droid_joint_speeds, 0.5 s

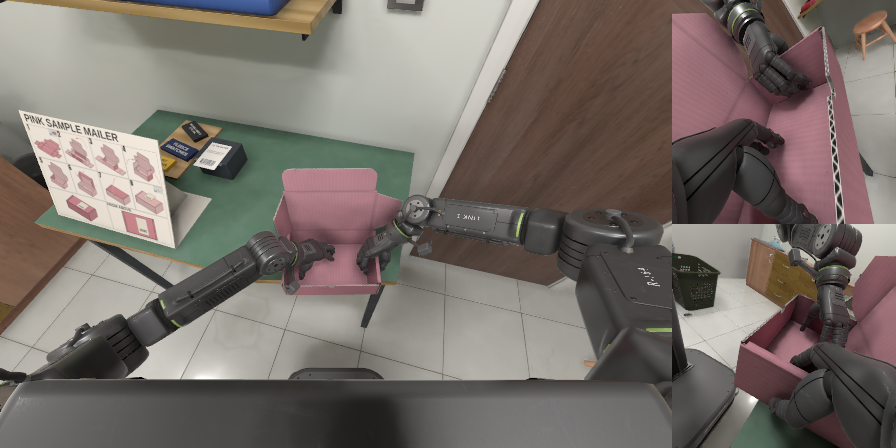R joints 63 38 -100 84 -62 51 120, 399 -99 805, -34 -1 -94, -3 100 0, 15, tips 14 29 103, 19 56 105, 4 57 105, -11 58 102, -23 56 92. L joints 19 34 -54 106 36 -52 -2, 415 52 792, 1 -1 -100, -58 81 -2, 81, tips 13 9 103, 18 -87 105, 4 -91 103, -11 -90 102, -24 -88 86. Torso joints 780. Base. Head 0 56. Camera 123 0 1437, 56 0 -83, 0 -100 0

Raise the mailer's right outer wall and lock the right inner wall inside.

[-0.01, -0.01, 0.00, -0.02, 0.00, 0.00, -0.01, 0.99, 0.000, 0.002, 0.000, -0.001, -0.002, -0.001, 0.000, -0.003, -0.001, 0.001, -0.002, 0.000, 0.000, -0.003, -0.001, 0.00, 0.00, 0.00, 0.00, 0.00, 0.00, 0.00, 0.00, 0.000, 0.000, 0.000, 0.000, 0.000, 0.000, 0.000, 0.000, 0.000, 0.000, 0.000, 0.000, 0.000, 0.000, 0.000, 0.001, 0.000, 0.000, 0.000, 0.00, 0.00]
